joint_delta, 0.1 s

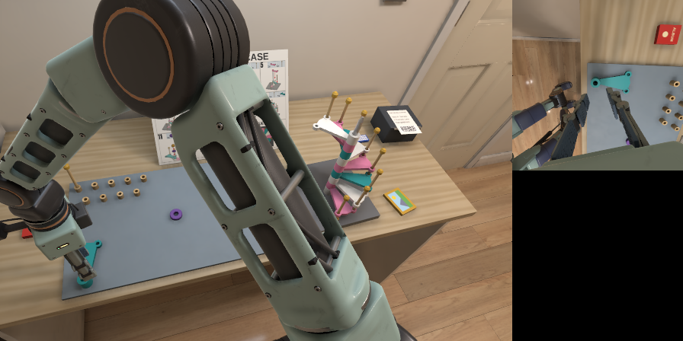R joints -14 45 25 102 -27 40 138, 445 273 96, -1 -1 -100, 100 10 -1, 42. Torso joints 366. Base. Camera 62 152 770, 52 -37 -77, -47 -88 10

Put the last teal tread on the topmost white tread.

R478522491490486481544500 B500500500
